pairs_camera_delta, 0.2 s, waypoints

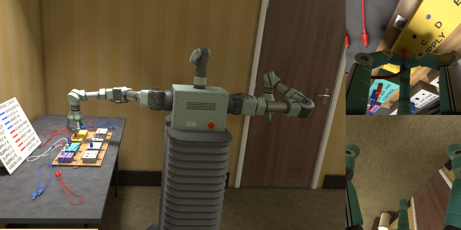R 576 6 1754, -7 96 27, -9 -28 96, 142, tips 0 -82 147, 71 41 147, -71 41 147. L -627 113 1786, -8 96 27, 40 -22 89, 2, tips 0 9 130, 9 -2 134, -9 -2 133. Base. Camera 719, 7 -96 -27

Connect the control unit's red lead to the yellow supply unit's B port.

R: position x=-2 y=-1 z=+1 rotation rx=+0.0 ry=+0.1 rz=-0.2 | L: position x=+0 y=+4 z=+3 rotation rx=+0.2 ry=+0.3 rz=-0.4 grip=-2 thumb thumb_x=+0 thumb_y=-5 thumb_z=-3 index index_x=-16 index_y=+6 index_z=-12 middle middle_x=+16 middle_y=+6 middle_z=-11 | base forward=+0 left=+0 turn_left=+0.0
